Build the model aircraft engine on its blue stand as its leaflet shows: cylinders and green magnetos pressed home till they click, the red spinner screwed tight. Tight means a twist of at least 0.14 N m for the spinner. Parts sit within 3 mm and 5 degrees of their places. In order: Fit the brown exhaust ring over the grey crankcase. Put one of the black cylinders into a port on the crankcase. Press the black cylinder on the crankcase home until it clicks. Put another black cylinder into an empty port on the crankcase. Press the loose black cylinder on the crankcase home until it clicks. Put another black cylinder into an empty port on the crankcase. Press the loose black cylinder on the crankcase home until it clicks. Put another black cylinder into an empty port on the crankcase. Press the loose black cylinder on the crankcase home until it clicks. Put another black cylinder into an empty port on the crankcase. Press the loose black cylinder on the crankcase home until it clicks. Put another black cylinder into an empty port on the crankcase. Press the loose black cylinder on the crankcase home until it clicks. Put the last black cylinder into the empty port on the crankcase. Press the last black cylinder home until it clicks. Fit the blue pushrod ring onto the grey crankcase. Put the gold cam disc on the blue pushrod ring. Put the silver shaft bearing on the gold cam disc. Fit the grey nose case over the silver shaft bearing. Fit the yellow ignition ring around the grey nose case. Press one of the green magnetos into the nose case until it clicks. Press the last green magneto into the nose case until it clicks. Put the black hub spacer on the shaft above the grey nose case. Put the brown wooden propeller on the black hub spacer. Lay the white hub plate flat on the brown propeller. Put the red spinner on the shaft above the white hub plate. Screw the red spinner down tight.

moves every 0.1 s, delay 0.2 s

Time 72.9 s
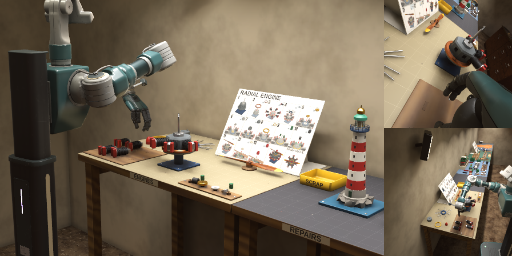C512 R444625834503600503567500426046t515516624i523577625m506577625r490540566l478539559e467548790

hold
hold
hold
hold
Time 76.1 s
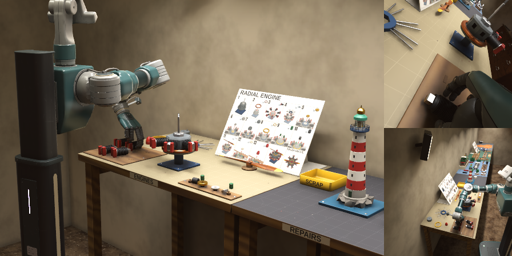C512 R435647842500600500566500425043t515518624i523576625m506576626r490540567l478539559e461566801

Rt500505500i500495500m500495500
Ri500495500m500494500
Rt500504500i500495500m500494500
Rt500503500i500495500m500494500
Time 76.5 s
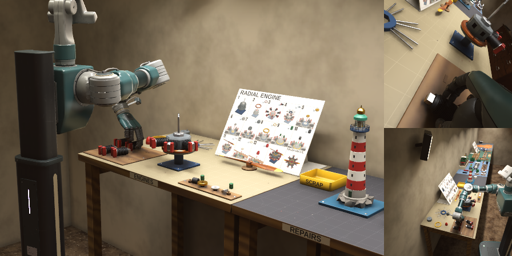C512 R435647842500600500566500425038t515521624i523573625m506573626r490540567l478539559e461566801

Rt500499500i500495500m500499500
Rt500503500i500499500m500498499r500500499
Rt501511498i500497499m500495498r500500498l500501499
Rt502519495i499494498m500491497r500500497l501500497
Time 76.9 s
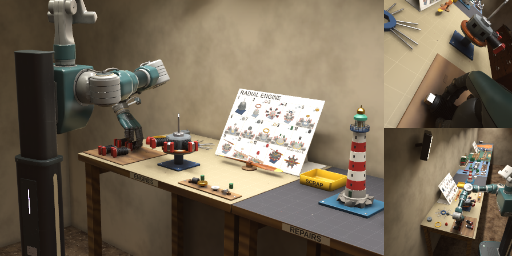C512 R435647842500600500566500425031t515522624i523568626m506568626r490540567l478539559e461566801

Rt502520494i499491497m500490496r500500497l501501497
R499499500t501520494i499490497m499489496r500500497
R499493500500500501500t501519495r500500497l501500498
R500484499r500500497l500500498
